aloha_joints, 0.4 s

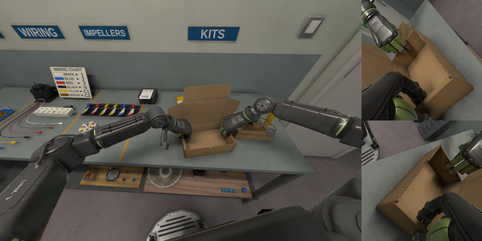R joints 79 78 -92 105 105 -53 -75, 434 -343 67, 28 -17 -95, 5 99 -16, 9, tips 15 36 124, 23 61 125, 7 59 125, -10 41 66, -21 39 60. L joints 70 15 -82 93 69 -54 -22, 456 -104 67, 26 -1 -96, 5 100 0, 9, tips 15 -34 124, 24 -59 125, 7 -58 125, -10 -41 66, -21 -39 60. Torso joints 397. Base. Head -12 46. Camera 101 -19 567, 68 -14 -72, -21 -98 0
[1.214, 0.266, -1.429, 1.623, 1.201, -0.937, -0.384, 0.10, 0.015, -0.034, 0.124, 0.024, -0.059, 0.125, 0.007, -0.058, 0.125, -0.010, -0.041, 0.066, -0.021, -0.039, 0.060, 1.376, 1.356, -1.609, 1.826, 1.839, -0.926, -1.316, 0.10, 0.015, 0.036, 0.124, 0.023, 0.061, 0.125, 0.007, 0.059, 0.125, -0.010, 0.041, 0.066, -0.021, 0.039, 0.060, 0.397, 0.000, 0.000, 0.000, -0.208, 0.803]

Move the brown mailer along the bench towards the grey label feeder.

[1.214, 0.266, -1.429, 1.623, 1.201, -0.938, -0.384, 0.00, 0.016, -0.046, 0.120, 0.023, -0.052, 0.123, 0.006, -0.050, 0.123, -0.010, -0.041, 0.063, -0.021, -0.039, 0.057, 1.376, 1.356, -1.609, 1.825, 1.839, -0.925, -1.317, 0.00, 0.016, 0.049, 0.120, 0.022, 0.056, 0.123, 0.006, 0.052, 0.122, -0.010, 0.041, 0.063, -0.020, 0.039, 0.057, 0.397, 0.000, 0.000, 0.000, -0.208, 0.803]
